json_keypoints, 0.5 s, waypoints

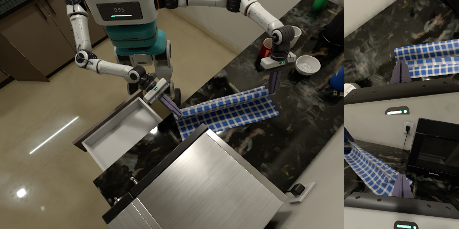R 586 278 1018, 55 71 -44, 79 -61 0, 2. L 472 705 1032, 32 10 -94, 29 -96 0, 2. Camera 1028 339 1900, -44 -9 -89, -4 100 -9
{"right": {"points": [519.9, 192.7, 1071.3, 577.2, 284.4, 1017.9, 594.5, 270.9, 1017.9]}, "left": {"points": [433.7, 693.5, 1145.0, 475.7, 694.3, 1032.1, 469.1, 715.7, 1032.0]}}

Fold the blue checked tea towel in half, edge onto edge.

{"right": {"points": [552.0, 209.9, 1039.8, 609.9, 294.8, 976.9, 625.2, 281.9, 976.8]}, "left": {"points": [475.5, 706.2, 1099.7, 510.2, 707.0, 984.4, 504.3, 726.1, 984.5]}}
